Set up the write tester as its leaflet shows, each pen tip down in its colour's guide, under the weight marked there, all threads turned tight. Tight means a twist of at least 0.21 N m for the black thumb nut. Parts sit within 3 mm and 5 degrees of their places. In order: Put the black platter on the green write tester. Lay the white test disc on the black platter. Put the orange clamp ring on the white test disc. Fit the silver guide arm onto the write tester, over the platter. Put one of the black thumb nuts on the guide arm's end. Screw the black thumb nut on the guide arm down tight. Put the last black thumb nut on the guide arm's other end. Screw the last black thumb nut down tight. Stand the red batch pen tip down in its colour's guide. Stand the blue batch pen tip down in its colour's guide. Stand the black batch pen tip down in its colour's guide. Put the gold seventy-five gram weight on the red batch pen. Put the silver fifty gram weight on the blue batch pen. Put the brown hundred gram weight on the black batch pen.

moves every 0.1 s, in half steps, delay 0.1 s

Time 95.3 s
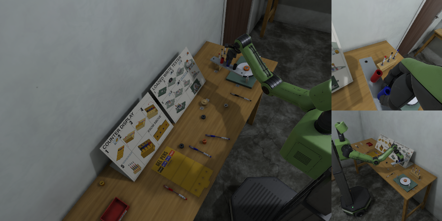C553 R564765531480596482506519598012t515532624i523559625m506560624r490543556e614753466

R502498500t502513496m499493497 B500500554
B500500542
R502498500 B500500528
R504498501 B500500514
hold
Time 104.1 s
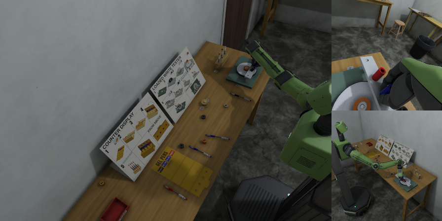C553 R620797555481596519598517511011t516533624i524558625m505561625r490543556e634755475

R496498499500494498500
Rt496511496
hold
hold
Rt496509497m501493498
R498498500500498500500t496508497i499497499
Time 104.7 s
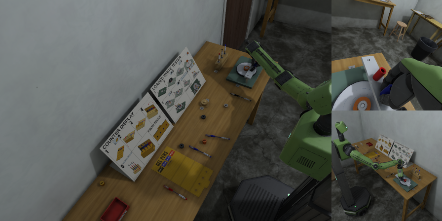C553 R620797555481596519598516514011t516534624i524558625m505561625r490543556e634755474

R498500500502496500500t496507497i499498499m501494498
hold
R496502499500496500500t497506498
R496500501500496500500
hold
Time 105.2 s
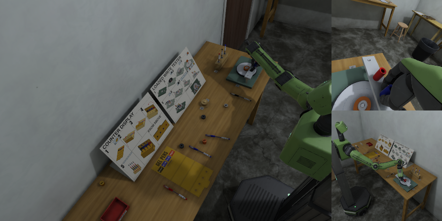C553 R619797555481596519597516517012t515533624i524559625m506561625r490543556e634756474

R498500500502496500500
R498502500
R498506500i500498500
R498510500500498500500
R498512500
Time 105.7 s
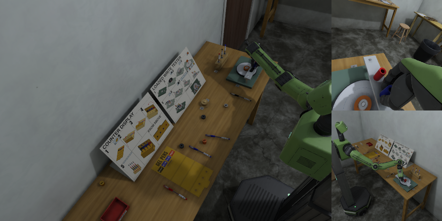C553 R619798555481596519597515519012t514533624i524559625m506561625r490543556e635756474

R498510500500498500500
R500506500
hold
hold
R500500500
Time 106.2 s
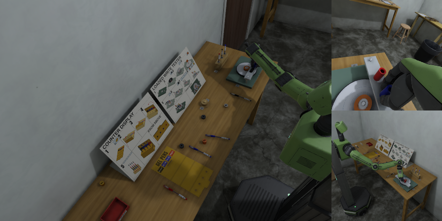C553 R619800555481596519597515520012t515532624i524558626m506561625r490543556e635757474

Rt499507498
hold
hold
R500498500
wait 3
R500500500t500505499m500496499
Rt500501500i500499500m500499500
Rt500499500i500501500m500501500
Rt500498500i500503500m500503500
Rt500497500i500504500m500504500
Rt500496500i500506500m500505500
Rt500492500i500511500m500510500r500498504
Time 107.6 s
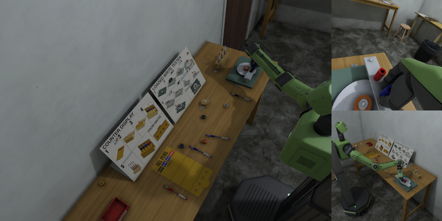C553 R619799555481596518597515520017t515530624i524561626m506563625r490543556e635757474

Rt500494500m500511501r500499505
Rm500510501r500499505
Rm500506501r500499506
hold
R500496498500506502500
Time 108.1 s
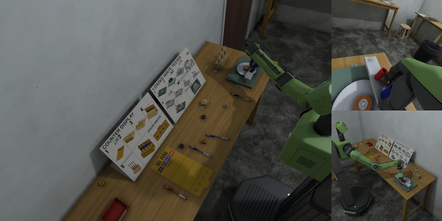C553 R619799555481596518597515520036t515523624i524572626m506575625r490541562e635757474

R501490496498510502500m500501500r500500502
R503482494497514504500m500499500r500500501
R505474495497516504500m500496500
R507470495497520504500m500495500
R507468493495520503500
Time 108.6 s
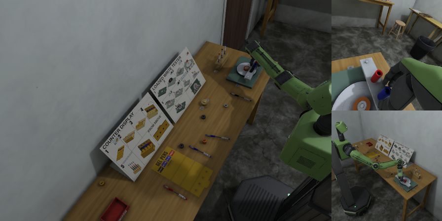C553 R620796554481596519598517511036t515522624i524572626m506575625r490540566e634754475

R505468493495518503500
R505466493495516503500
R505472493497514504500
R505478495498510502500
hold
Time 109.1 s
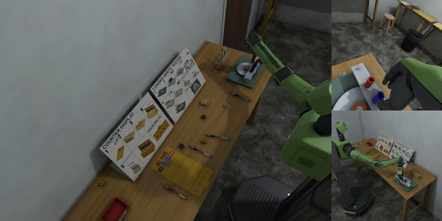C553 R621788553481596519598520494034t515522624i524572626m506571625r490540566e632749477

R500496500500502500500
R500500500
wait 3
Rt500499500i499502500m500499499
Rt500491502i498511502m499488492
Rt500478501i496523501m499478477
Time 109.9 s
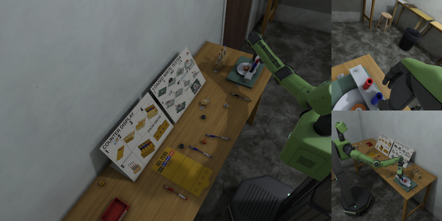C553 R622787552481596519598520492034t515522624i524572626m506571625r490540566e632749477

Rt500472499i494525499m500475460
Rt500475497i494522496m499486461
Rm500495478
Ri497506498m501498492
Rm501500495
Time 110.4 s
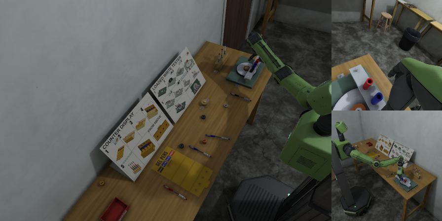C553 R622787552481596519598520492069t515490623i517604624m505544579r490540566e632749477

hold
Rt500502501i500499501
R496494499500496500500t500514502i500491502
R494486499498488500500t500516501i500489501
R483482495496476499500t501512501i500485501
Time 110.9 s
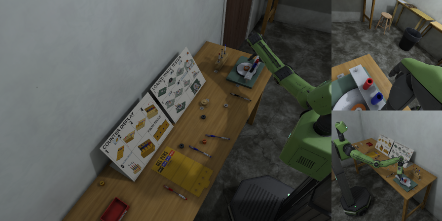C553 R621786552481596518598520493067t515491624i515603624m506544574r490540566e632749477

R469480493494464497500i500487500
R448486485494452497500i500487500
R431492479492444497500t500501498i500489500
R418500470492440497500t500506499i500495500
R412504467492440499500t500508499i500496500
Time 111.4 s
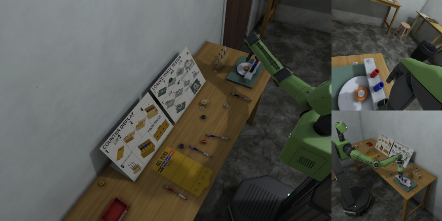C553 R611783549479597506595519526043t516504625i515581625m506544574r490540566e630751476

R411510463494442499500t500510500
R413514460494444499500t499501500i500495500
R414516456494446499500t500505500i501492499m500500497r500500497
R414514454496446499500t500499500i500499500m500499500r500499500
R417516450498448500500t500506500i500498500m500499500r500500499
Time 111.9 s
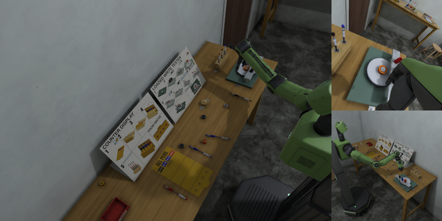C553 R589785539481598490570521569031t515513625i516574625m506544573r490540565e623759471

R420516446498448500500t500502500i499505501m500500502r500500502
R420516444498448500500
R421516440498450500500r500500501
R423516437498452502500
R425514435500450502500
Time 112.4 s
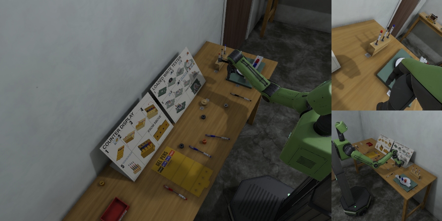C553 R571789526488598481535522591029t515516625i515577626m506544574r490540566e615767463

R428514434502450502500
R428514432502450502500
R430514430503452505500
R433512426503452505500
R436510423505452505500
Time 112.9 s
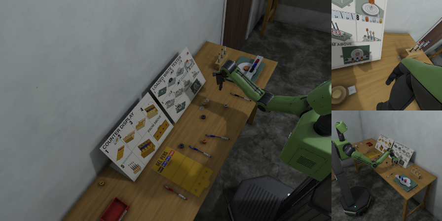C553 R551793507497598479487520597029t515516625i515577626m506544574r490540566e608774452

R438510421505452505500
R438510421507450505500
R440510419509450508500
R443512416511450508500
R447514414513450508500
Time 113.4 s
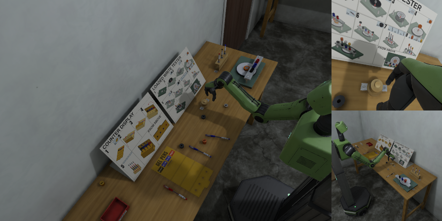C553 R535796488501599485445513583029t515516625i515577626m506544574r490540566e601780439

R452518421513452508500
R460526433515456507500
R474532451514466502500
R488530472510478500500
R498522489504488499500
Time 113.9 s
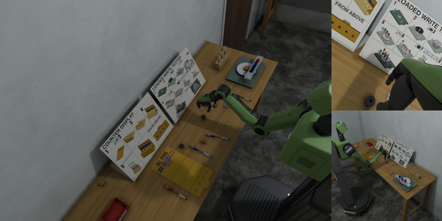C553 R524802471499600498416501555029t515516625i515577626m506544574r490540566e599786424

R501510496502496500500
hold
hold
R498502500
R500520500
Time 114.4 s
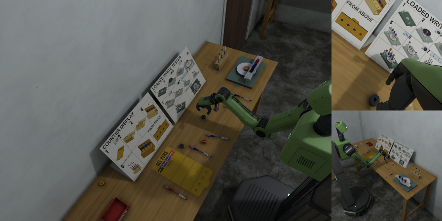C553 R523805469500600500414500551029t515516625i515577626m506544574r490540566e600787422

R500538498
R503550496
R500548498
R500544500
R500534500500500500500
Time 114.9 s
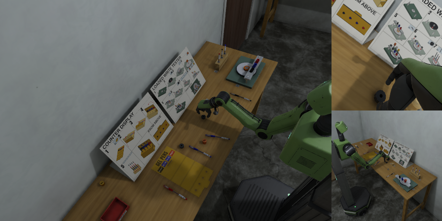C553 R523814469500600500414500551029t515516625i515577626m506544574r490540566e602789420

R500520500
R500508500
hold
hold
Rt500506500i500493500
hold
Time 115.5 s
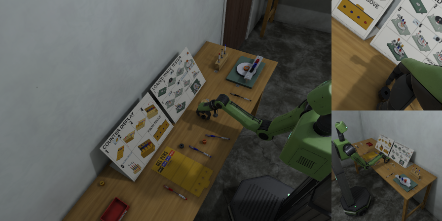C553 R523819469500600500414500551029t515516625i515577626m506544574r490540566e603790419

Ri500493500
Rt500505500i500493500
Ri500493500
Rt499505500i500493500
Rt500505500i501492500
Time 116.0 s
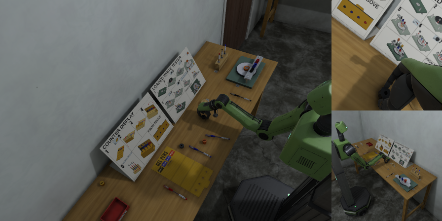C553 R523819469500600500414500551015t515524625i515566626m506544574r490540566e603790419

Rt500502500i500496499
Rt501506498i501492497m500500499r500500499
Rt501511497i501489496m500500497r500500497
Rt502514496i502488496
Rm500500497r500500497
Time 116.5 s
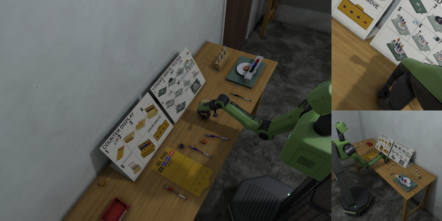C553 R523819469500600500414500551013t515525624i515562625m506544573r490540564e603790419

R502490500m500500497r500500497
R505470505500502500500t501512497m500500497
R517454519500508500500m500500497r500500497
R538450539500518500500
R555450558500528500500m500500497r500501497
